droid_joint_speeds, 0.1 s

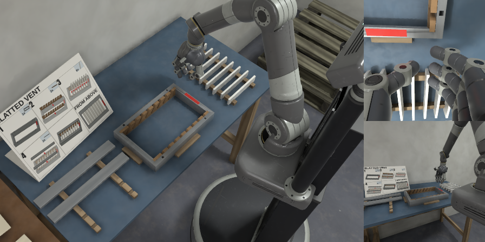R joints 28 22 4 116 -12 43 -19, 517 -201 116, 9 -2 -100, 96 -26 9, 15, tips 0 -21 176, 30 18 178, 0 18 178, -30 18 178. Torso joints 730. Camera 76 880 1392, 22 -54 -81, -89 -46 6

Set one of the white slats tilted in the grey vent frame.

[0.30, 0.44, -0.04, -0.72, -0.05, 0.35, -0.49, 0.90, 0.000, 0.000, 0.000, 0.000, 0.000, 0.000, 0.000, 0.000, 0.000, 0.000, 0.000, 0.000, 0.000]
